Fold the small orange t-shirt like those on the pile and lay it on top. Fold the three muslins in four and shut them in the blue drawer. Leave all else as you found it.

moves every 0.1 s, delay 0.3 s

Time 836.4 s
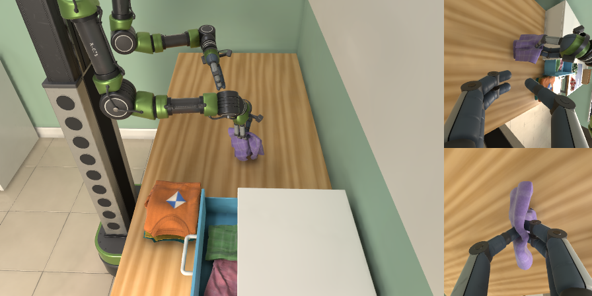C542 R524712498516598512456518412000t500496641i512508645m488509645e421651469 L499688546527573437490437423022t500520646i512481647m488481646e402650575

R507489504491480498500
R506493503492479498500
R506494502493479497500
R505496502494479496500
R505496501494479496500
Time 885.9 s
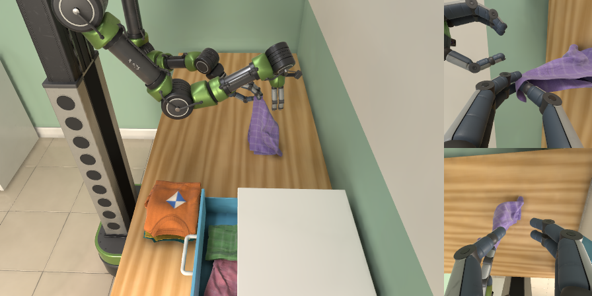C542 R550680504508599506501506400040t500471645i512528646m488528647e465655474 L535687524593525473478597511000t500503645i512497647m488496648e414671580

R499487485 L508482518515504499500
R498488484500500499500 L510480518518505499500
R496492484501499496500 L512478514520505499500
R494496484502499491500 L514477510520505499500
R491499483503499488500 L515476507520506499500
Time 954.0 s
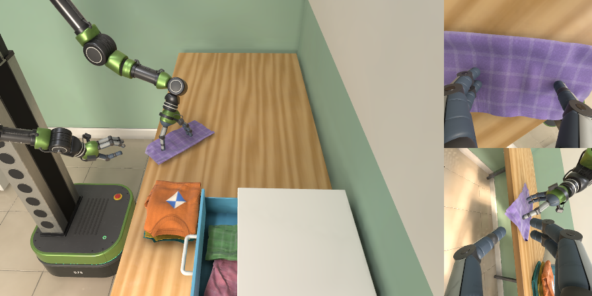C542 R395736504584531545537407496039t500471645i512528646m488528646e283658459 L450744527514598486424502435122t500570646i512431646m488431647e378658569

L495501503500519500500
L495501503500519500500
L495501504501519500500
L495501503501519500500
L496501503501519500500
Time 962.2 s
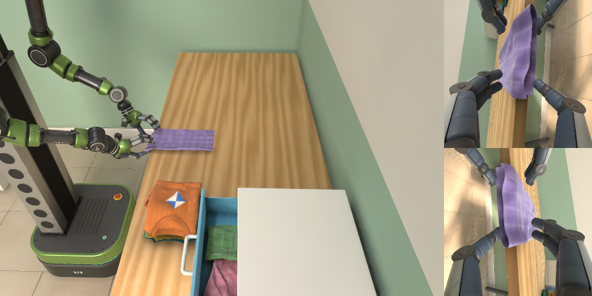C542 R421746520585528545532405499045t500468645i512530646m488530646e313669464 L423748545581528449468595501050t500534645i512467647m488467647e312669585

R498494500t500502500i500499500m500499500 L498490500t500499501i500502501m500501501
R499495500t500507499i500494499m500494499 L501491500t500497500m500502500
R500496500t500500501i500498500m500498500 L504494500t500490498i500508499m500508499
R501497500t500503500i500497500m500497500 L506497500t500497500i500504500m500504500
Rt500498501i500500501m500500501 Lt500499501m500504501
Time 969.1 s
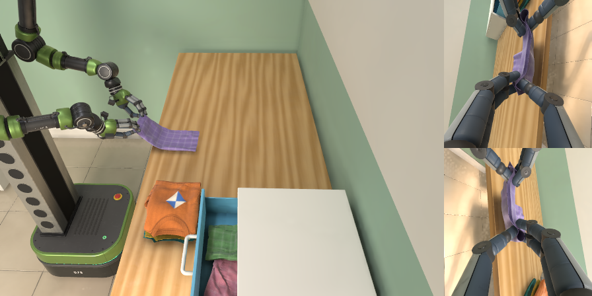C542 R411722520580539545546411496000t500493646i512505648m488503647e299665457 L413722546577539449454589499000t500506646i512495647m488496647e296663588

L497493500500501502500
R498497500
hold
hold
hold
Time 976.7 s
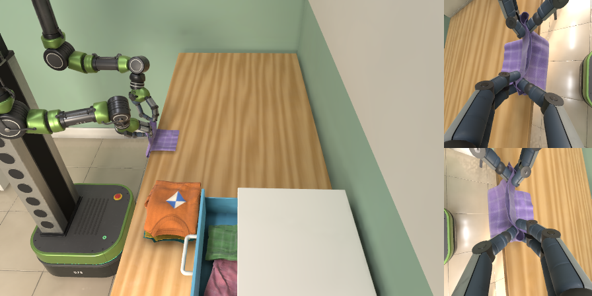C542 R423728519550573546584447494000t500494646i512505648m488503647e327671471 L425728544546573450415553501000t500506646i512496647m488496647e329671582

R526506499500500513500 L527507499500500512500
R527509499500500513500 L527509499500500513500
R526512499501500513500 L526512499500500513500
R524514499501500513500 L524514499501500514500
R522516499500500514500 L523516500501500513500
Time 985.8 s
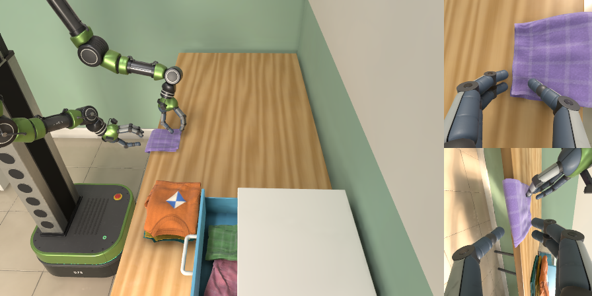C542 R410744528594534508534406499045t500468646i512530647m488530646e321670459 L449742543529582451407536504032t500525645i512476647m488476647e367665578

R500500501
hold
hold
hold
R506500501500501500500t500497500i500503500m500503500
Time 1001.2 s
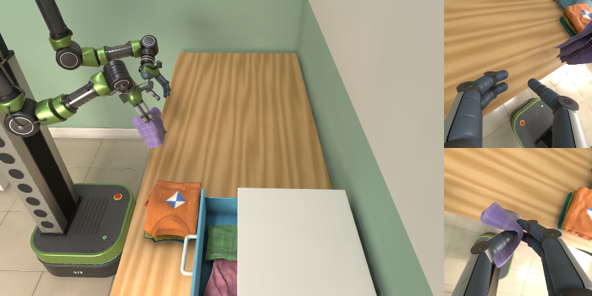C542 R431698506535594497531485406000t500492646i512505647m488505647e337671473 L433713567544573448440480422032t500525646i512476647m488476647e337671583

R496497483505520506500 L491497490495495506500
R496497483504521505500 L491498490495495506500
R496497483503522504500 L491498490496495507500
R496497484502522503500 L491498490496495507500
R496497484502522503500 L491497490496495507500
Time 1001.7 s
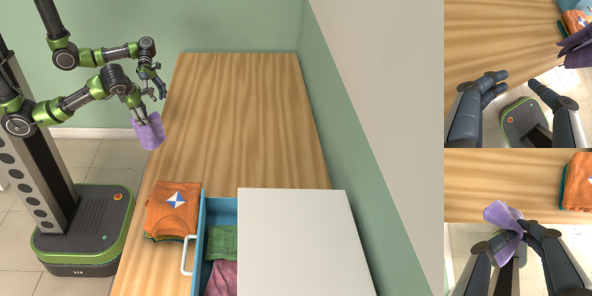C542 R429697499525597497504496400000t500492646i512505647m488505647e335671472 L430712562540574446448470420032t500525646i512476647m488476647e334671582

R496497484502522503500 L491497490496495506500
R495497484502522503500 L491498490495495506500
R495497484502522503500 L491498490495495507500
R496498484503522503500 L491498490495495507500
R496498484503522503500 L491498491496495507500
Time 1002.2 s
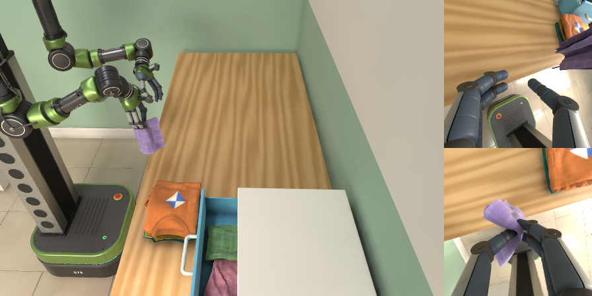C542 R428696492518598494472500404000t500492646i512505647m488505647e332671472 L427711558536575445458460418032t500525646i512476647m488476647e330671581

R496498484502522503500 L491498491496495506500
R496498484502522503500 L491498490496496506500
R496498484502522504500 L491498490496495506500
R496498485502521504500 L490498490495495507500
R496498484502521503500 L490498490495495507500
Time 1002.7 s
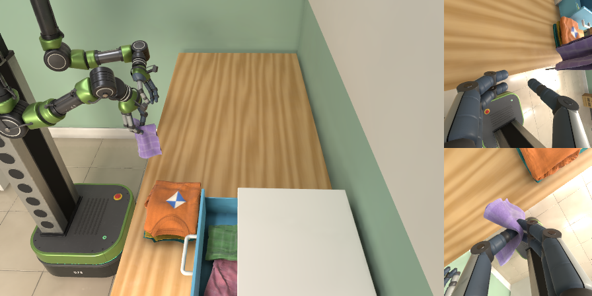C542 R426695485511599494444501417000t500492646i512505647m488505647e329671472 L423711554533575443468452419032t500525646i512476647m488476647e327671580

R496498484502522503500 L491498491495495507500
R496499484502522503500 L491498491496495507500
R496499485502522503500 L491498491496495506500
R496499486502520503500 L492498491496496506500
R497499487502518503500 L493498492496496505500
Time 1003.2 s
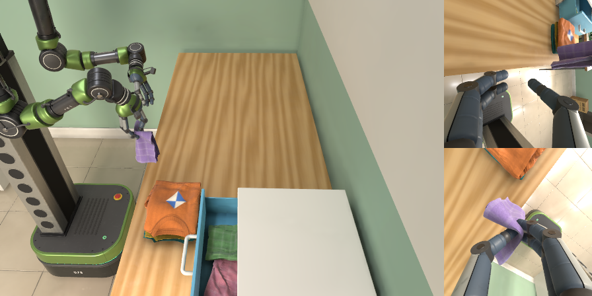C542 R425695478504600495421500439000t500492646i512505647m488505647e328671472 L420710550530574440479444420032t500525646i512476647m488476647e322671580

R497499490501513502500 L494498494497497504500
R498499493501509502500 L495499496
R498499497500505501500 L497499498499499501500
R499499498
hold
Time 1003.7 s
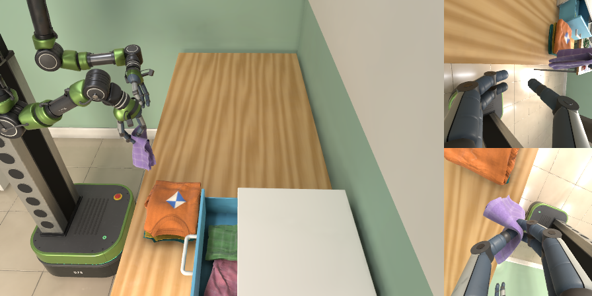C542 R423694473498600497407497463000t500492646i512505647m488505647e328671472 L417709547527573438489438422032t500525646i512476647m488476647e319670579

hold
hold
hold
hold
hold
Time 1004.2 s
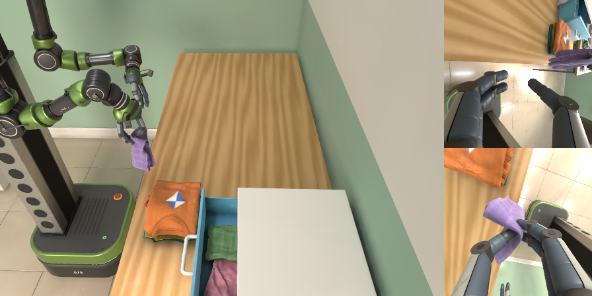C542 R423694472497600498406497467000t500492646i512505647m488505647e328671472 L416709546527573437490437423032t500525646i512476647m488476647e318670579

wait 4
R499499500 L499499500
R499494500e500495500 L499494500e500495500
R499486500e500487500 L499486500e500487500
R499477500e501479500 L499477500e500479500
R499469500e502475500 L499470500e500475500
R499468500e502473500 L499469500e500473500
R499469500e502473500 L499469500e500473500
R499472500e500473500 L499471500e500473500
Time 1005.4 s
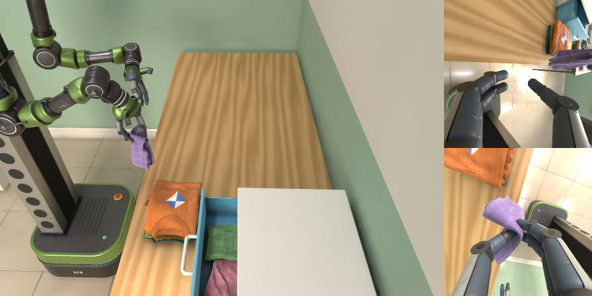C542 R423691472497600497406497467000t500492646i512505647m488505647e329668472 L416706546527573437490437423032t500525646i512476647m488476647e318667579

R499473500e500473500 L499473500e500473500
R499477500e498473500 L499477500e501473500
R499484500e497478500 L499485500e501478500
hold
hold
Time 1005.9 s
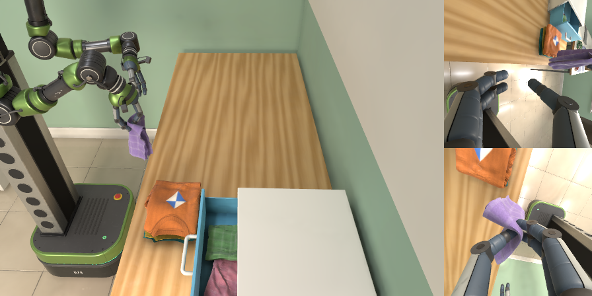C542 R423678472497600497406497467000t500492646i512505647m488505647e329657472 L416693546527573438490437423032t500525646i512476647m488476647e318655579

R499499501
hold
hold
hold
hold
B502497500
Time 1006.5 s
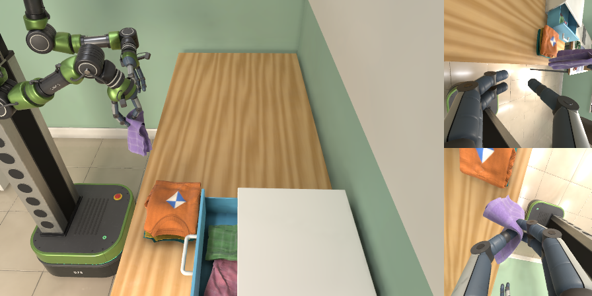C542 R423674472497600497406496467000t500492646i512505647m488505647e328651472 L416690546527573437490437423032t500525646i512476647m488476647e318650579

B507492500
B513485500
R501501497501500500500 B518478500
L502500496 B523472499
B529466499
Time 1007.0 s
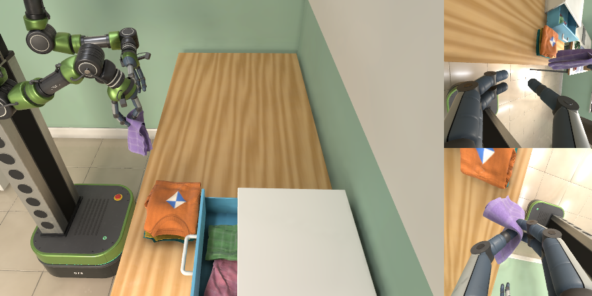C542 R424674471497600497406497467000t500492646i512505647m488505647e330651470 L417689545527573437490437423032t500525646i512476647m488476647e319650578

B533461500
B536457500
B539453499
B542450499
B544448499
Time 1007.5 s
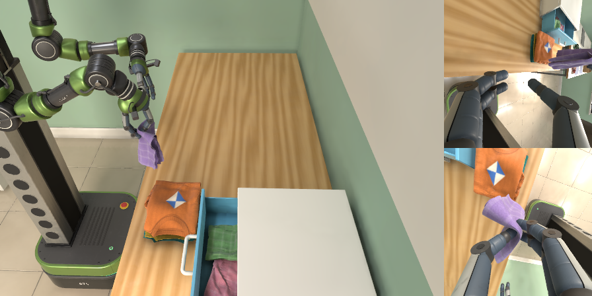C542 R437674454497600498406497467000t500492646i512505647m488505647e342651453 L430689528527573437490437423032t500525646i512476647m488476647e332650561

B545447499
B545446500
B544447500
B543449499
L498499501500500500500 B541451499
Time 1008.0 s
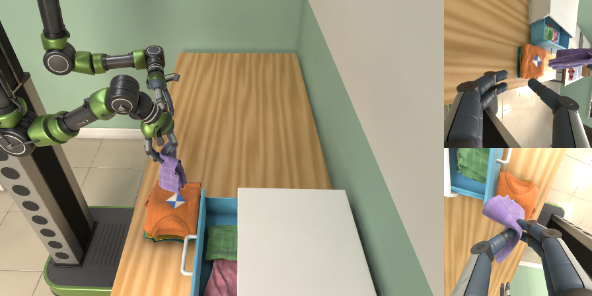C542 R459674425497600498405497468000t500492646i512505647m488505647e364651425 L452689499527573437490437423032t500525646i512476647m488476647e354650533

B539454500
B535459500
B531464499
L498499502 B526469499
B521474500
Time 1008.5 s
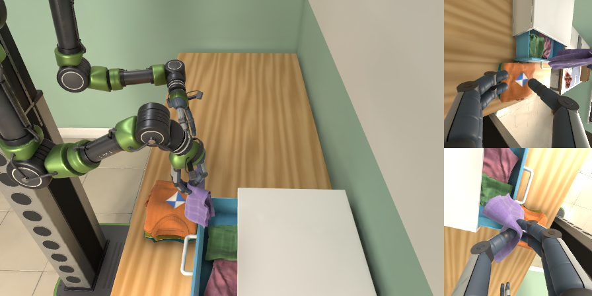C542 R481675396497600498405497468000t500492646i512505647m488505647e386651397 L474689470527573437490438423032t500525646i512476647m488476647e376650505

R498498502 B516480500
B511487500
hold
hold
hold
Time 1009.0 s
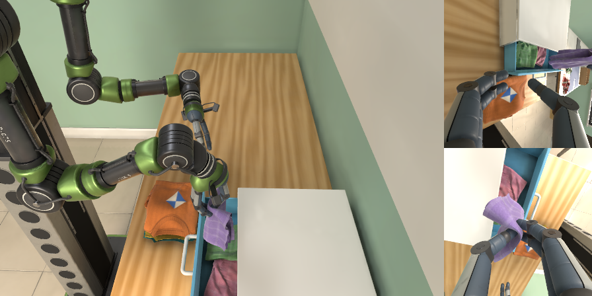C542 R493675381497600498405497468000t500492646i512505647m488505647e398651380 L486689455526573438490438422032t500525646i512476647m488476647e389650488

hold
hold
hold
hold
hold
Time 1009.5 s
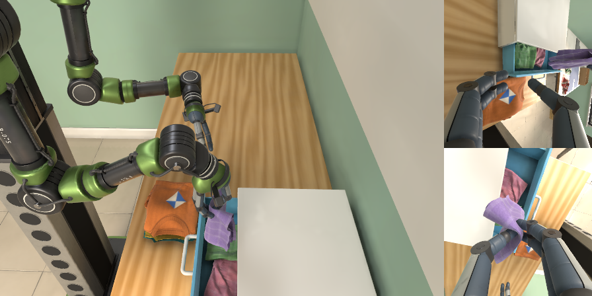C542 R494674379497600498405497468000t500492646i512505647m488505647e399651379 L487689453527573437490437423032t500525646i512476647m488476647e390650487

hold
hold
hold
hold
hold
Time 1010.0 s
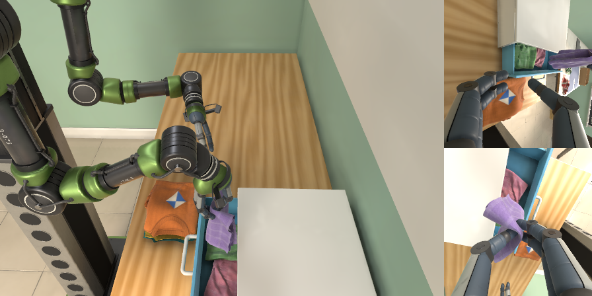C542 R495674378497600498405497468000t500492646i512505647m488505647e400651379 L488689453526573437490438423032t500525646i512476647m488476647e390650487

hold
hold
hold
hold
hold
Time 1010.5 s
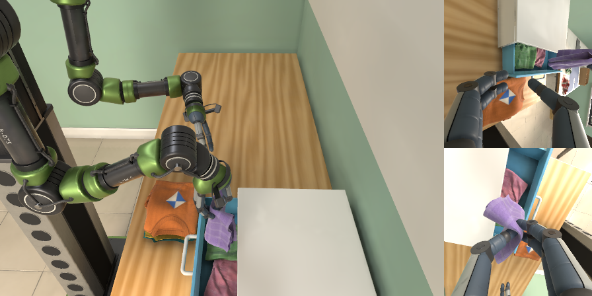C542 R495674379497600498405497468000t500492646i512505647m488505647e400651379 L488689453526573437490438423032t500525646i512476647m488476647e390650487

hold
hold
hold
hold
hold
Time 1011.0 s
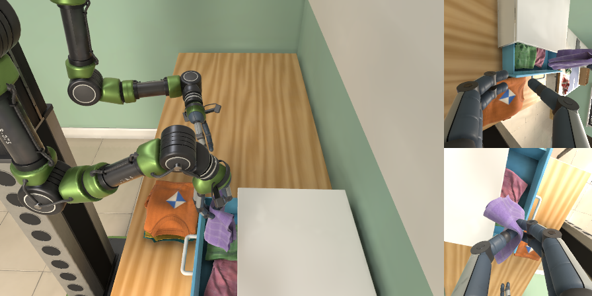C542 R494674379497600498405497468000t500492646i512505647m488505647e400651379 L488689453527573437490437423032t500525646i512476647m488476647e390650487

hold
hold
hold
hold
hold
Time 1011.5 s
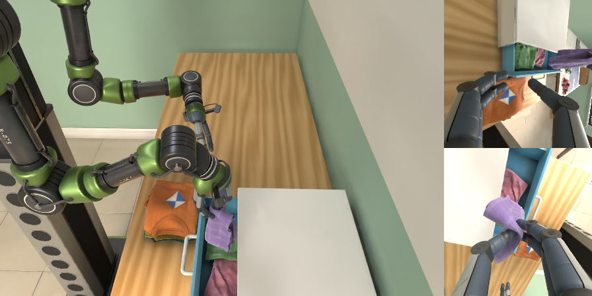C542 R494674379497600498405497468000t500492646i512505647m488505647e400651379 L488689453526573437490438423032t500525646i512476647m488476647e390650487

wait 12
R499501501500501500500
R498504502500502500500
R496508504500503500500
R495513506500505499500
R494517509500506499500
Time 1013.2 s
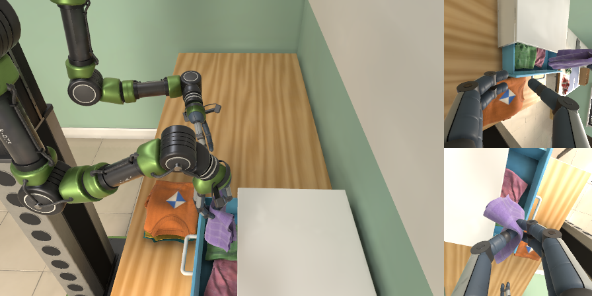C542 R494674379497600498405497468000t500492646i512505647m488505647e400651379 L488689453526573437490438423032t500525646i512476647m488476647e390650487

R494521510500505499500
R496522510500502500500
R497523510500498500500
R498522510500493499500
R498520509501489499500
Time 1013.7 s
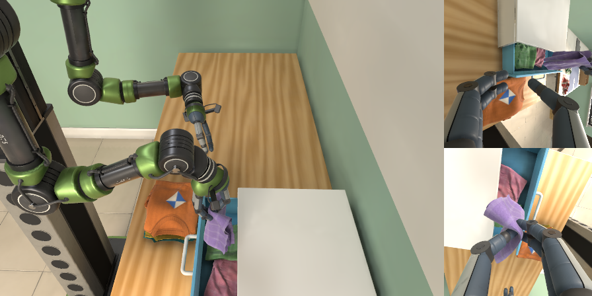C542 R493680381498600498403497474000t500492646i512505647m488505647e395651379 L488689453526573437490438423032t500525646i512476647m488476647e390650487

R498515508501486498500
R498511507502484498500
R497507506502482498500
R498505505502482498500
R498505503502482497500
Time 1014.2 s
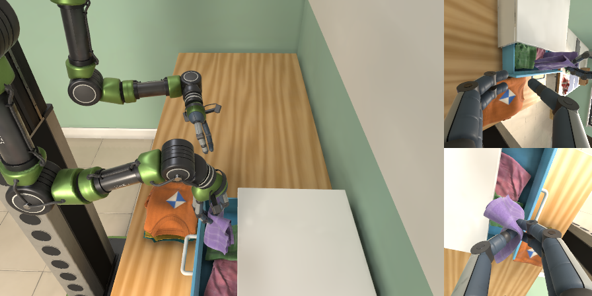C542 R493689385498600498406498467000t500492646i512505647m488505647e392651379 L488689453526573437490437423032t500525646i512476647m488476647e390650487

R499505503502482497500
R499504503503482497500
R499503502503482496500
R500503502503482496500
R500503502503482496500
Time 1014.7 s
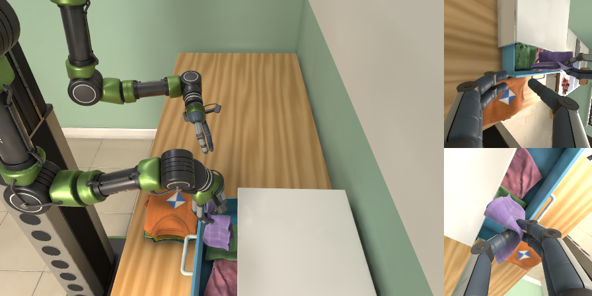C542 R492692387502600501419502442000t500492646i512505647m488505647e392651379 L488689453526573437490437423032t500525646i512476647m488476647e390650487

R501503502503482496500
R501503503503482496500
R502503502503482496500
R502502502503482495500
R503503501503482495500
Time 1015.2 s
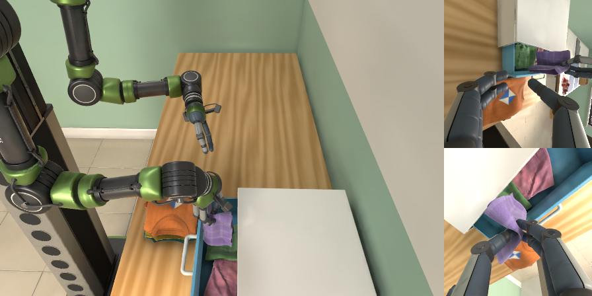C542 R493694388506600506437509423000t500493646i512504647m488505647e393651380 L488689453526573437490438423032t500525646i512476647m488476647e390650487

R503503500503483494500
R503503500503483494500
R504503500503483494500
R505503500503483493500
R505504500503483493500
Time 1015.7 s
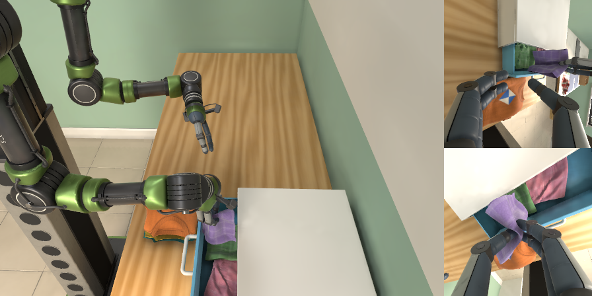C542 R494695389511599512459516410000t500493646i512504647m488505647e396651380 L488689453526573437490438423032t500525646i512476647m488476647e390650487

R505504499503484494500
R505503499502486495500
R503502499501489496500
R502501500501493497500
hold
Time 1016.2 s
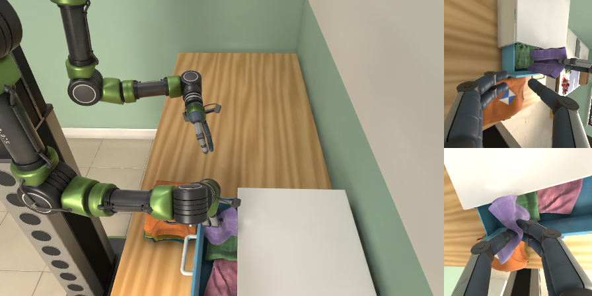C542 R496697389516597519482522404000t500493646i512504647m488505647e400651379 L488689453526573437490438423032t500525646i512476647m488476647e390650487

hold
R499499500500499500500
hold
hold
hold
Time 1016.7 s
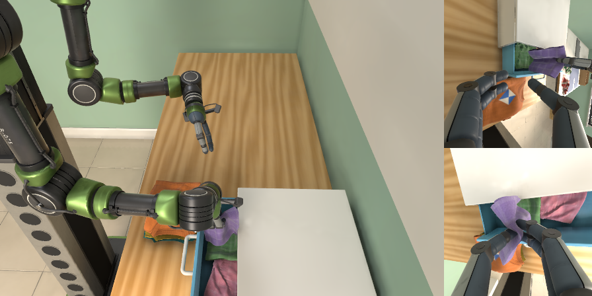C542 R498698389518596523495524403000t500493646i512504647m488505647e403651378 L488689453526573437490438423032t500525646i512476647m488476647e390650487

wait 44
R501500499500500499500
R503500498501501498500
R507501495503501497500
R509502492504502496500
R509506488507501496500
R507509483509501497500
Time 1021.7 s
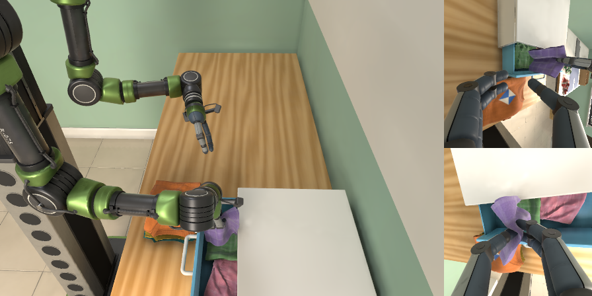C542 R498698389518595523495524403000t500493646i512504647m488505647e403651378 L488689453526573437490438423032t500525646i512476647m488476647e390650487

R504512481510500498500
R502513479509500499500
R501514479508500500500
R500514479507500500500
R500514480506500500500
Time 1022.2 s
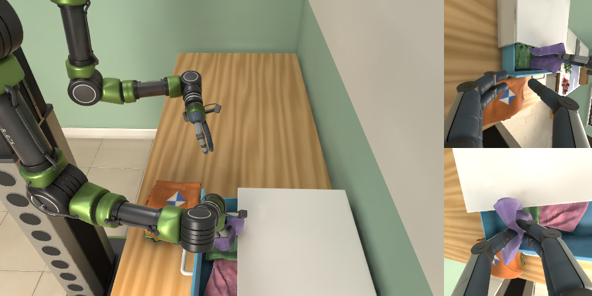C542 R502700384523592532495534406000t500493646i512504647m488505647e407651377 L488689453526573437490437423032t500525646i512476647m488476647e390650487

R499515481506500500500
R500515481505500500500
R499516482504500500500
R500515483503500500500
R499514486502500500500
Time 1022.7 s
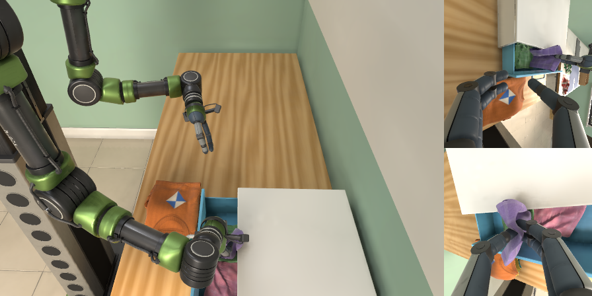C542 R502706375523588542495544410000t500493646i512504647m488505647e412650373 L488689453527573437490438423032t500525646i512476647m488476647e390650487

R499510489
R499507493501500500500
hold
hold
hold
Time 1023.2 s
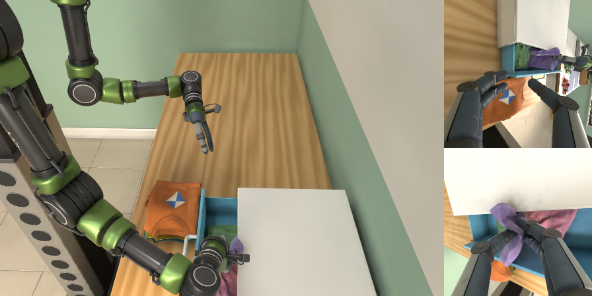C542 R502713369523585547495549413000t500493646i512504647m488505647e417649369 L488689453526573437490438423032t500525646i512476647m488476647e390650487

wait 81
R499501499
R498502498
R497505496499499502500
R496507493498498503500
R496510491497497504500
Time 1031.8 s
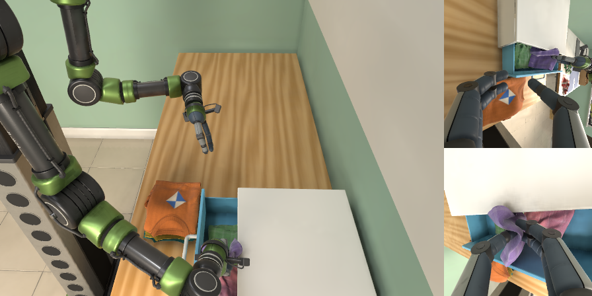C542 R503714368523585547495549413000t500493646i512504647m488505647e418649368 L488689453526573437490438423032t500525646i512476647m488476647e390650487

R496512489496497504500
R496514489495497505500
R495514489494498505500
R495514489493498504500
R496514490492498504500
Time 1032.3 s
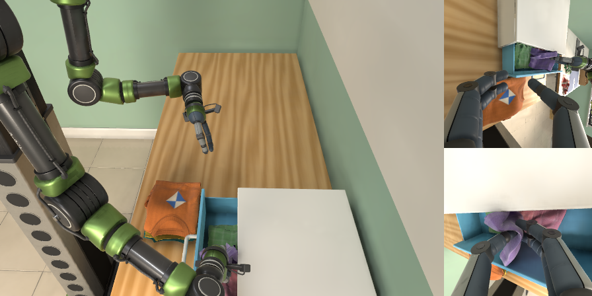C542 R501718364518588545496546411000t500493646i512504647m488505647e421648366 L488689453526573437490438423032t500525646i512476647m488476647e390650487

R498515491491498503500t500525486
R499516492491499503500
R500515493491499502500
R500513494492499502500
R501510495494500501500
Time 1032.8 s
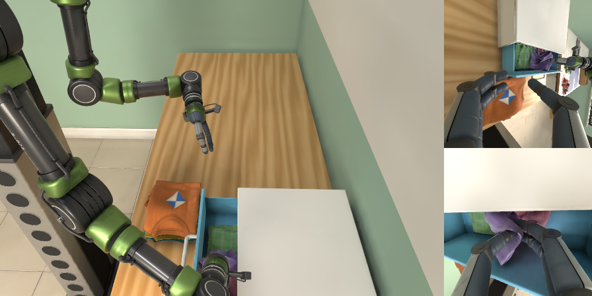C542 R500725360511593536496536407000t500493646i512504647m488505647e424647365 L488689453527573437490438423032t500525646i512476647m488476647e390650487

R500507497496500501500
hold
hold
hold
hold
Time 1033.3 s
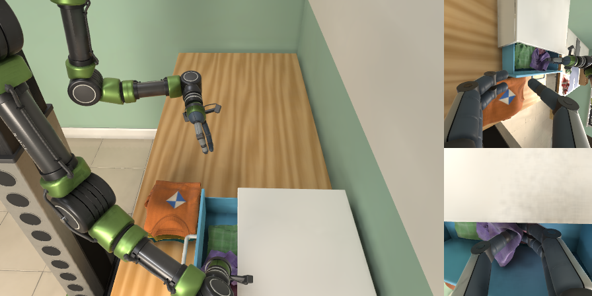C542 R500730357509596527496528404000t500493646i512504647m488505647e426646364 L488689453526573437490438423032t500525646i512476647m488476647e390650487

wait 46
R499499500500501500500
R498499500500502501500
R496498500500505502500
R495497501501508503500
R493495502501510504500
R493493503501512505500
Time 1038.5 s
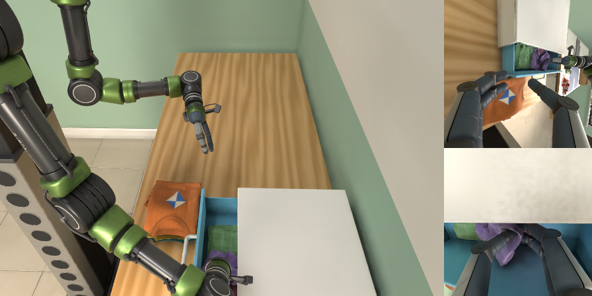C542 R500730357508596527494527404000t500493646i512504647m488505647e426646364 L488689453526573437490438423032t500525646i512476647m488476647e390650487

R493491505501513505500
R494488507501513505500
R495484510501510504500
R495480513502507503500
R495478515502505502500
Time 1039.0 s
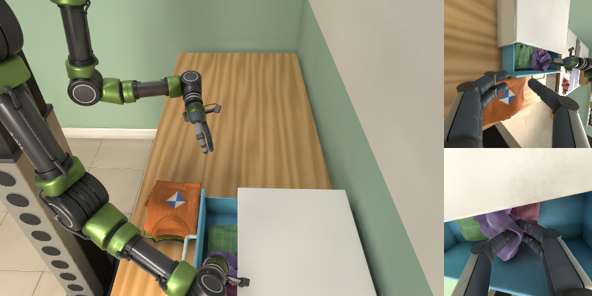C542 R498728358506596527478528407000t500493646i512504647m488505647e421648367 L488689453526573437490438423032t500525646i512476647m488476647e390650487

R496477516502503502500
R496477516501502502500
R497477517500501501500
R498478519499501500500
R499479520498500500500
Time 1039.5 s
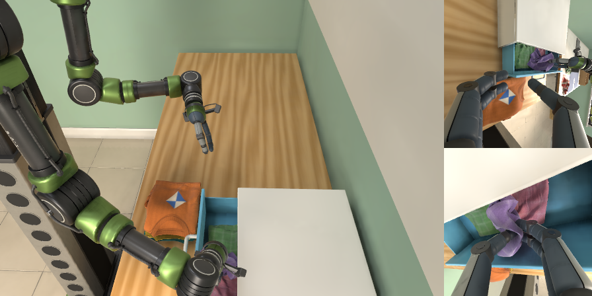C542 R496719364505596528468528410000t500493646i512504647m488505647e414650371 L488689453526573437490438423032t500525646i512476647m488476647e390650487

R499480520497500500500
R500480521
R500481521497500500500
R499481522497500500500
R499481522496500500500
